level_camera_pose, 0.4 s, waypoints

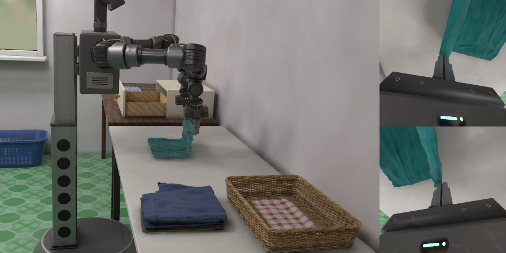R 64 528 2013, 8 100 1, 98 -8 16, 2. L 14 530 2309, 9 100 2, -98 9 -17, 2. Base. Camera 666, 1 24 97, 100 -6 0
R516632753508600501598492516002 L504632827509600502402509483002 B500500500

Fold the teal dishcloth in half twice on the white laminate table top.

R505630751513599502598487516003 L493630826513599502402513483003
